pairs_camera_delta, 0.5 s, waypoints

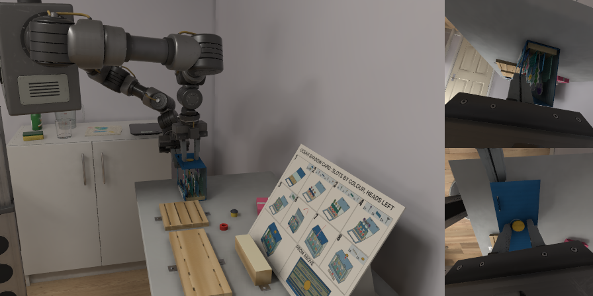R -110 31 1460, -1 95 31, 90 -12 41, 34. L -162 58 1536, 21 78 -58, 96 -6 27, 1. Base. Camera 602, 1 -95 -30

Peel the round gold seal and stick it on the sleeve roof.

R: position x=-19 y=+1 z=-9 rotation rx=+0.1 ry=+0.0 rz=+0.1 | L: position x=+0 y=+1 z=+0 rotation rx=+0.0 ry=-0.9 rz=+0.4 grip=-1 | base forward=+0 left=+0 turn_left=+0.0
